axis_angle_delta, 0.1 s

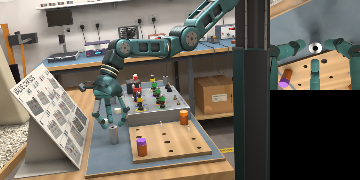R 684 -134 87, 0 0 -100, -100 2 0, 41, tips 0 -29 152, 25 14 153, -25 14 153. Base. Camera 1274 640 452, -65 -71 -26, -71 69 -10

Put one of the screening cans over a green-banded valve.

position: -0.1 0.1 -1.8; gripper: 3.2; thumb: 0.0 0.5 0.0; index: -0.5 -0.3 0.0; middle: 0.4 -0.3 0.0
base: 0.0 0.0 0.0
